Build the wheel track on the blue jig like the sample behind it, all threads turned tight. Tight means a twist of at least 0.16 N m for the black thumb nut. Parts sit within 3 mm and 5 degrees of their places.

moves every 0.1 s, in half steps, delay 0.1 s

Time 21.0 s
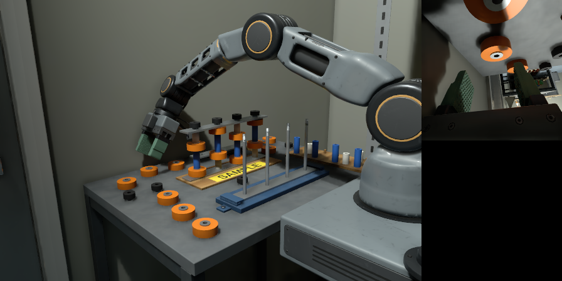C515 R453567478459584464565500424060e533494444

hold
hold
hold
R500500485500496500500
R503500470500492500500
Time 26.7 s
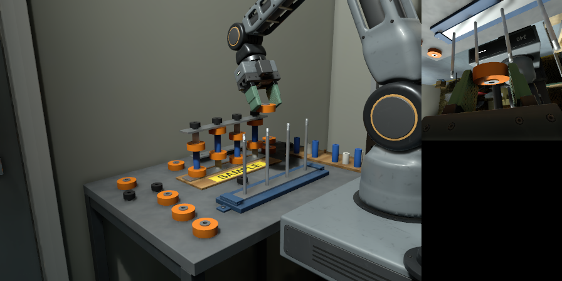C515 R533533459522584451591500542046e569456421

R518516501
hold
hold
R500500500
hold
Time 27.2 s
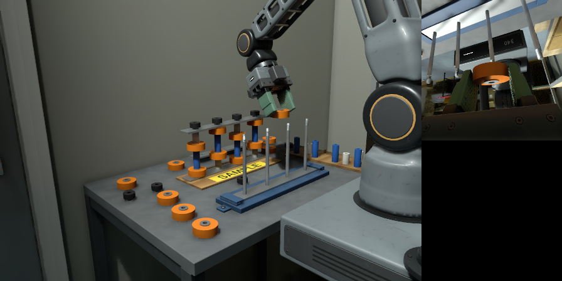C515 R542537459527584453586500551046e570455420

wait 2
R509502484
R520504468
R523504465
R516506474
R508508486
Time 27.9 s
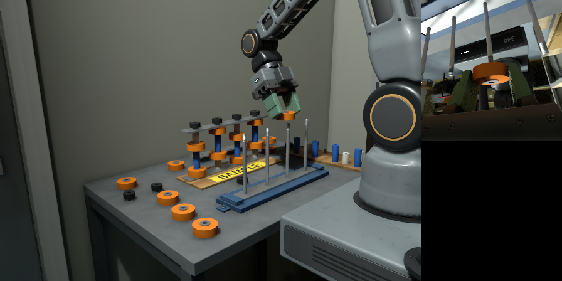C515 R545538454527584454586500551046e573454417

R503508497
R500510500
R499516502
R500528500
R500536500
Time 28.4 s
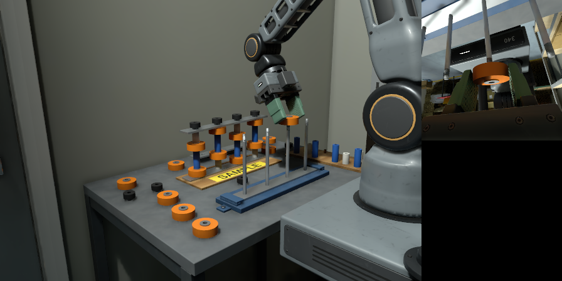C515 R546541452527584453586500551046e573454416

R500526500
hold
hold
hold
R500512500
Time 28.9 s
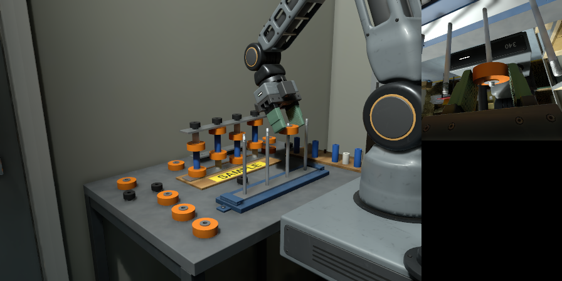C515 R546546452527584453586500551046e571455419

R500528500
R500550500500498500500
R500568500
R501580498
R500580500
